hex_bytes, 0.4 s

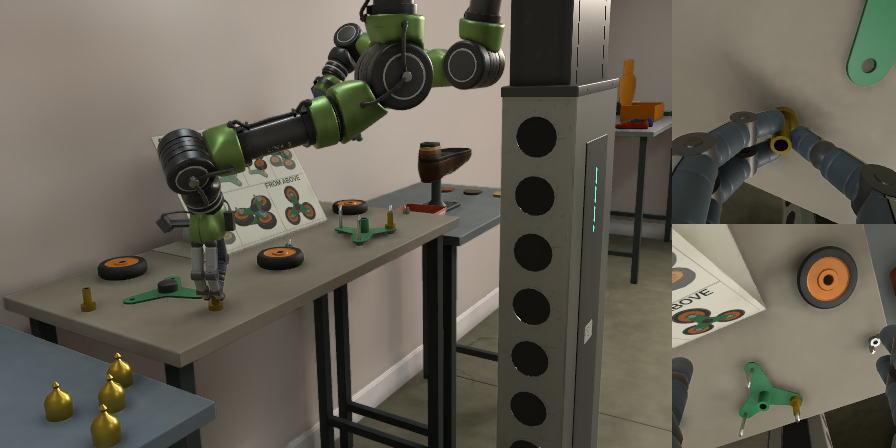R -16 193 1657, 0 100 0, 81 0 59, 126, tips 0 -75 146, 12 74 147, -12 74 147. L -215 364 1050, 0 100 0, 17 0 99, 3, tips 0 12 145, 12 -8 146, -12 -8 147. Base. Camera 398, -1 24 97, 100 4 0

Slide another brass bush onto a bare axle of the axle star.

80080080080080080000080080080080080080080080080084B8EB6358007FC856FFF800800800800800800800800800800800800
